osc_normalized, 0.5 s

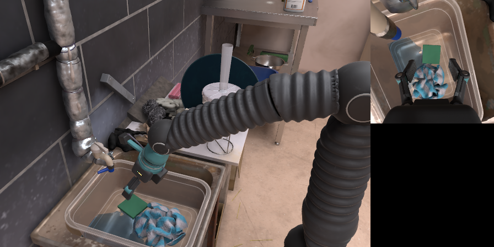R 523 -27 643, 41 -11 -90, -26 -97 0, 75. Camera 217 509 1261, 25 -79 -56, -95 -32 2

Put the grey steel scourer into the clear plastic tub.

[-0.257, 0.036, 0.546, -0.061, -0.185, 0.000, -1.00]
